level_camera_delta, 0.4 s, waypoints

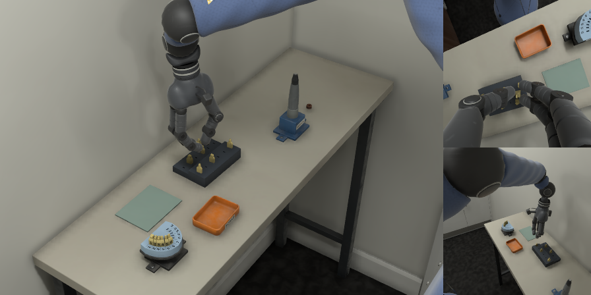R -54 993 1299, 14 99 -7, -86 8 -50, 6, tips 0 -15 176, 15 13 177, -15 15 178. Base. Camera 1126, 0 62 79, 100 0 0

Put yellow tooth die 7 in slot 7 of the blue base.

R489499439499441500494t500503499i500500500m500496499 B500500500
